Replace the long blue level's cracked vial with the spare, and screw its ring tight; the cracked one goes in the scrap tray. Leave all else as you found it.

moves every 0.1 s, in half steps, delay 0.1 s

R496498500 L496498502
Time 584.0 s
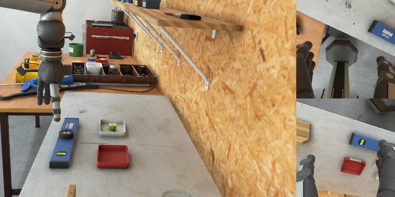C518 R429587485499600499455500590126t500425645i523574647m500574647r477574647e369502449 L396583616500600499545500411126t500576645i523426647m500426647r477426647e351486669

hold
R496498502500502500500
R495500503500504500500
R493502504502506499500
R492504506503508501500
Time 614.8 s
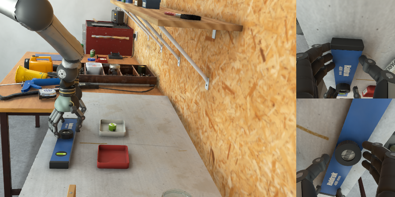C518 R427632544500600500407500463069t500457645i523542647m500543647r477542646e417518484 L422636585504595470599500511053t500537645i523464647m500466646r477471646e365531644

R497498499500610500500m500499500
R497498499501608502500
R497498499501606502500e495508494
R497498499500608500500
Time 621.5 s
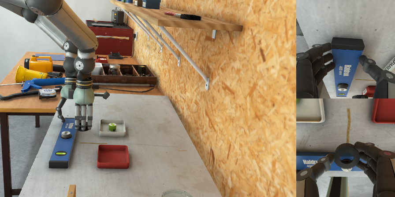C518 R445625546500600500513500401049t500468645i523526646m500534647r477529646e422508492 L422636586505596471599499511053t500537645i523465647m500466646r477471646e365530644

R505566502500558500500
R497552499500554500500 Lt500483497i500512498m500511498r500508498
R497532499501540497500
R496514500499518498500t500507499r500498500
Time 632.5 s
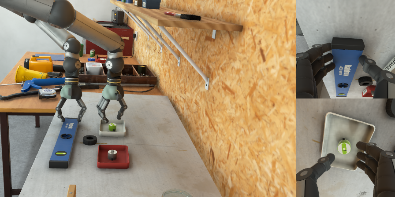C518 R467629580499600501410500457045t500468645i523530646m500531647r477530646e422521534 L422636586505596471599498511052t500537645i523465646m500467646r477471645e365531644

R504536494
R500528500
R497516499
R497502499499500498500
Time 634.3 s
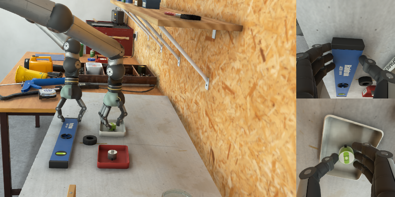C518 R469634579500600500410500456030t500477644i523521646m500525647r477523646e421523536 L422636586505596471599498511052t500537645i523465646m500467646r477471645e365531644

R454450460500510500500
R434464443500514500500t500502499m500496499
R419480431501516502500
R412492425501518502500e494492394
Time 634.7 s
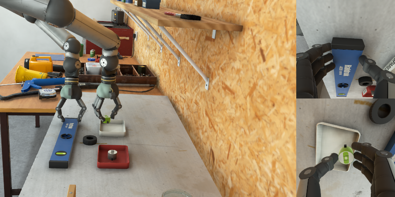C518 R460625572501600500407501462030t500476645i523521646m500524647r477522646e424518517 L422636586505596471599498511052t500537645i523465646m500467646r477471645e365531644

R412498425501520502500t500502500e486498404
R413500427501520502500e480504414
R414504429498520501500t500503499e475504418
R422508436500518500500t500503499e474504430
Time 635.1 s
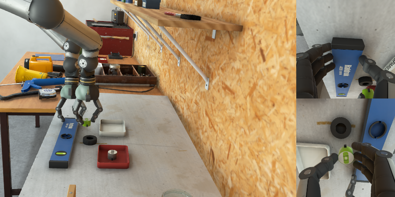C518 R439625553500600501402500478030t500476645i523521646m500524647r477522646e420518489 L422636586505596471599498511052t500537645i523465646m500467646r477471645e365531644

R432512444501516502500e476502443
R455518462501512502500t500502500m500497500
R474522479499508503500
R489514492498504501500
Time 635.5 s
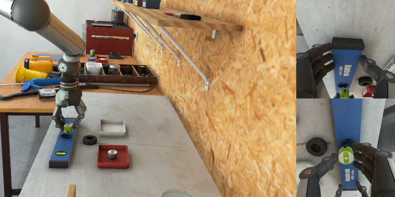C518 R427627543500600501401500488030t500476645i523521646m500524647r477522646e416518481 L422636586505596471599498511052t500537645i523465646m500467646r477471645e365531644

Rt500501500i500501500
Rr500501500
Rm500497499
hold
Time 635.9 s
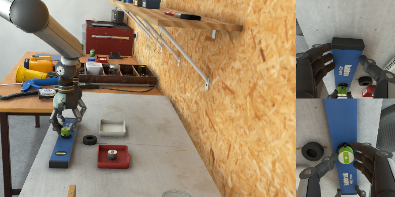C518 R426629542500600500400500490031t500476645i523521646m500524647r477522646e415519480 L422636586505596471599498511052t500537645i523465646m500467646r477471645e365531644

hold
R499498503
hold
R501498502
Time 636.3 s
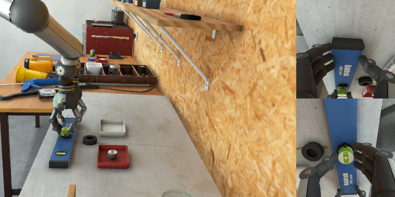C518 R426629543500600500401500490031t500476645i523522646m500524647r477523646e416519481 L422636586505596471599498511052t500537645i523465646m500467646r477471645e365531644

hold
Rm500498499
hold
R498500501t500501499
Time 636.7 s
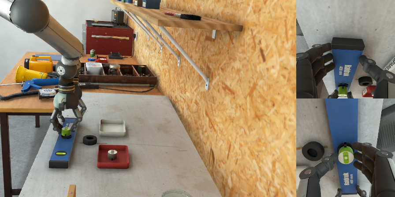C518 R427629543500600500401500490031t500476645i523522646m500524647r477523646e416519481 L422636586505596471599498511052t500537645i523465646m500467646r477471645e365531644

R499502498500502500500
R499504498
Rt500503499i500499500m500496499r500499500
R498502501500502500500t500505499m500495499r500498500
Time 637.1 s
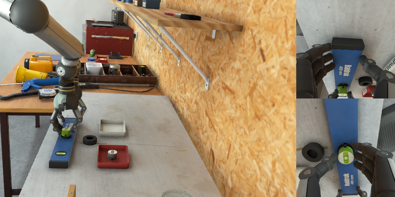C518 R427630542499600500400499491031t500475645i523522646m500524647r477523646e415519481 L422636586505596471599498511052t500537645i523465646m500467646r477471645e365531644

R498502501500508500500i500498500
R498502501500504500500t500505499
R499500503500488500500t500503499m500496499
Rt500502500i500501500
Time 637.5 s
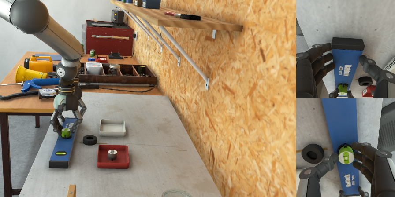C518 R427631542499600500400499494030t500477644i523520646m500524647r477522646e415520481 L422636586505596471599498511052t500537645i523465646m500467646r477471645e365531644

R498498501501508497500t500501500m500496499r500501500
R500500500m500497499
R500500500500494500500t500501500i500501500
R498500501500488500500r500501500
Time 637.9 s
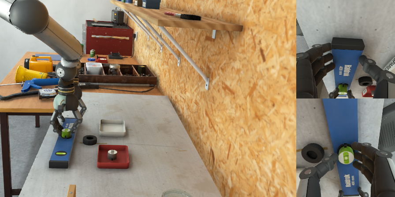C518 R427631542500600501400500492030t500476645i523521646m500524647r477522646e415520481 L422636586505596471599498511052t500537645i523465646m500467646r477471645e365531644

R498500501500498500500t500501500m500497500
R497502499500506500500t500501500
R497502499
R498502501
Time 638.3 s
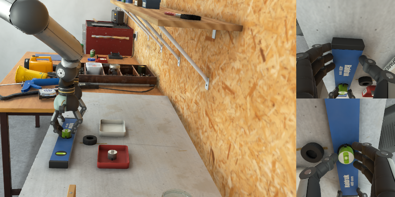C518 R427631542500600501400500490031t500476645i523521646m500524647r477523646e415520481 L422636586505596471599498511052t500537645i523465646m500467646r477471645e365531644

Ri500501500 Lr500509498
hold
hold
R498502501m500498499
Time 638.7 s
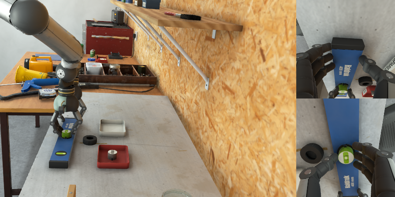C518 R427632542500600501400500491031t500475645i523522646m500524647r477523646e415520481 L422636586505596471599498511052t500537645i523465646m500467646r477471645e365531644

R498506501
R498508501
R498506501
hold
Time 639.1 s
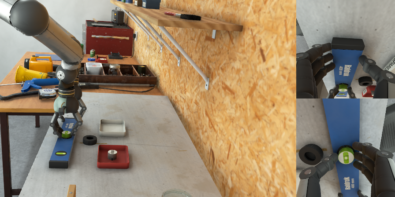C518 R427634542500600500400500491031t500476645i523522646m500524647r477523646e415521481 L422636586505596471599498511052t500537645i523465646m500467646r477471645e365531644

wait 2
R498500501t500501500m500499500
Rt500501500m500500501
Rt500499500i500501500m500501500r500501500
R498496501
R497492499t500498500i500502500m500501500r500502500
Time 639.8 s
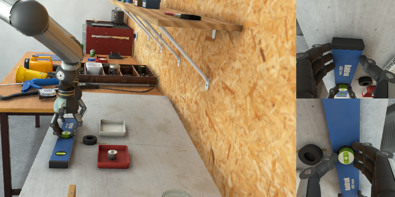C518 R427634542500600501400500491032t500475645i523523646m500525647r477523646e415521481 L422636586505596471599498511052t500537645i523465646m500467646r477471645e365531644

R498484501500496500500t500498500i500502500m500502500r500502500
R503468501500472500500t500494500i500505500m500505500r500505500
R514454502500446500500t500491500i500508500m500508500r500508500
R548460507499432498500t500489499i500511500m500510499r500511500
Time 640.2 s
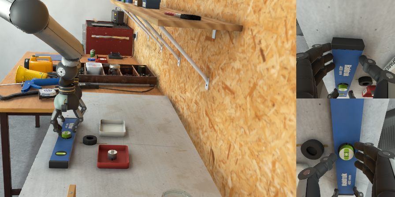C518 R427629543500600501403500477039t500472645i523526646m500528647r477527646e415519481 L422636586505596471599498511052t500537645i523465646m500467646r477471645e365531644

R582476513499424498500t500489499i500512500m500511499r500512500
R595496516498422501500t500489500i500511500m500510500r500511500e526484552
R585510514498422501500m500506500r500507500e524490557
R555524511499426498500e517500547
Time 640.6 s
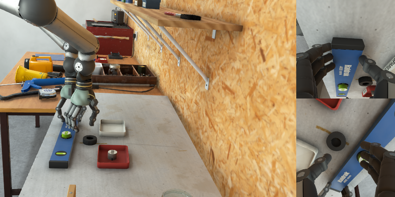C518 R445626545499600500430499428063t500459645i523539647m500540647r477540647e419515486 L422636586505596471599498511052t500537645i523465646m500467646r477471645e365531644

R521532505501438497500t500498500e509508531
R504522500501462497500
hold
R497500499
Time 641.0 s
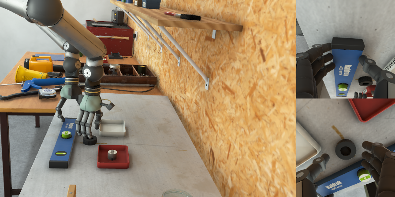C518 R450631546499600500461500408068t500457645i523542647m500542647r477542646e422515493 L422636586505596471599498511052t500537645i523465646m500467646r477471645e365531645

R496500502500500500500
hold
R496502502
R496522504
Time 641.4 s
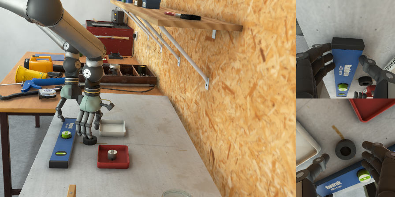C518 R450631546499600500461500408068t500457645i523542647m500542647r477542646e422515493 L422636586505596471599498511052t500537645i523465646m500467646r477471645e365531645

R493542508
R494542505
R497528504
R498514501
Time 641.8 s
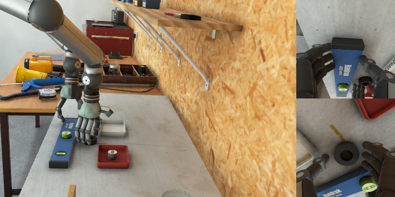C518 R449639547499600500461500408068t500457645i523542647m500542647r477542646e421520497 L422636586505596471599498511052t500537645i523465646m500467646r477471645e365531645

hold
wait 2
Rt500503500i500496500m500496500r500496500
Rt500507500i500493500m500493500r500493500
Rt500510500i500490500m500490500r500490500
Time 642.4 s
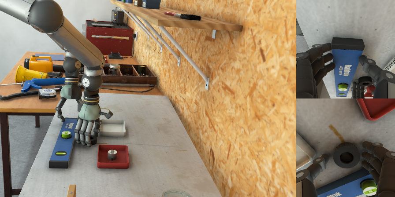C518 R449640547500600500461500408065t500458645i523540647m500540647r477540646e421520497 L422636586505596471599498511052t500537645i523465646m500467646r477471645e365531644

Rt500507500i500499500m500494500r500494500
Rt500504499i500498500m500498500r500498500
Rt500509498i500495499m500495499r500496499
Rt500513497i500491499m500492499r500493499
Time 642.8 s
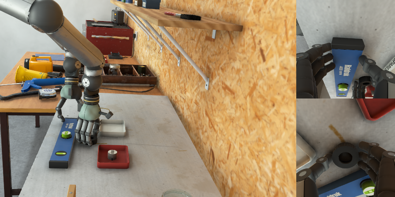C518 R449640547500600500461500408052t500464645i523535647m500534647r477533647e421520497 L422636586505596471599498511052t500537645i523465646m500467646r477471645e365531644

hold
R498486501500488500500t500511498i500494499m500489498r500494499
R497468499500468500500i500495500m500486498r500495500
R495446498499452498500t500511498m500485497
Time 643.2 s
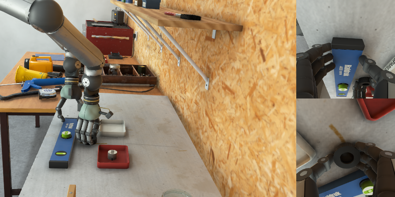C518 R449639547499600500465500407048t500469644i523527646m500535647r477527646e421520497 L422636586505596471599498511052t500537645i523465646m500467646r477471645e365531644

R485430496499444498500
R462436496500438500500t500510498i500498499m500490498r500498499
R430462490500436500500t500508499m500491499r500499500
R416488488498436501500t500507499i500499500
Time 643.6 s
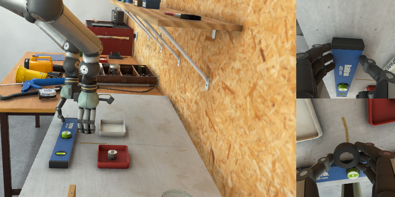C518 R446626546500600500504500400048t500468644i523526646m500534647r477526646e422511491 L422636586505596471599498511052t500537645i523465646m500467646r477471645e365531645

R417502490498438501500m500489498r500499500
R437512493500442500500t500507499i500499500r500499500
R460520495500446500500t500506499i500499500e502500504
R479518497500460500500m500491499
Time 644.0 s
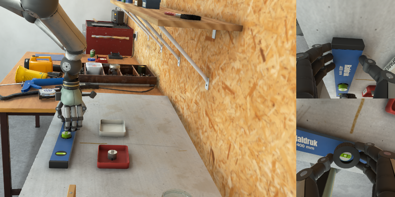C518 R429626544500600500549500413049t500468645i523526646m500534647r477526646e420509486 L422636586505596471599498511052t500537645i523465646m500467646r477471645e365531644

R491508500r500500499
Ri500500499
Rt500506499m500490498
R500498500500500500500
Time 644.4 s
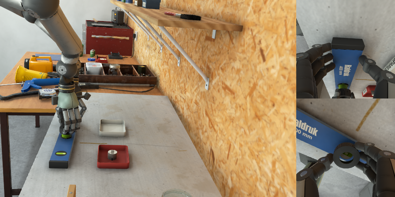C518 R427629544500600500563500423049t500468645i523526646m500534647r477527646e421509487 L422636586505596471599498511052t500537645i523465646m500467646r477471645e365531645

Rt500507499i500499500m500489498r500499500
Rt500508498
R498504501t500509498i500498500m500489498
R496514500
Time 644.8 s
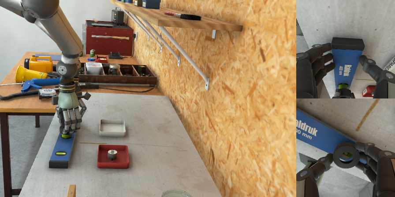C518 R427629544500600500563500423049t500468645i523527646m500534647r477527646e421509487 L422636586505596471599498511052t500537645i523465646m500467646r477471645e365531645

R496520500t500508499
R498518501
R498512501500524500500
R498504501500570500500
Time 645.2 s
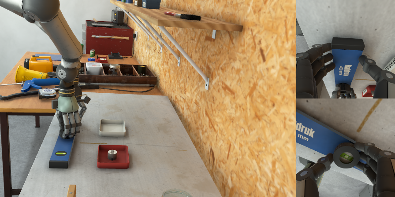C518 R427633543500600499562500421048t500468645i523526646m500534647r477527646e421511488 L422636586505596471599498511052t500537645i523465646m500467646r477471645e365531645

R499500503500602500500t500507499i500500501m500491499
R499500503501610502500t500506499m500492499
R499500503503612501500
R499500503502614499500t500505499i500500499e493516495
